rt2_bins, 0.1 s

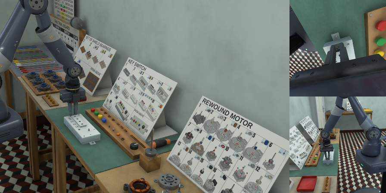R 406 -106 48, 0 0 -100, 97 -26 0, 13. Base. Camera -453 -1259 747, 71 59 -38, 66 -75 8

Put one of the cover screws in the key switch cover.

0 128 128 128 128 128 128 201 128 128 128
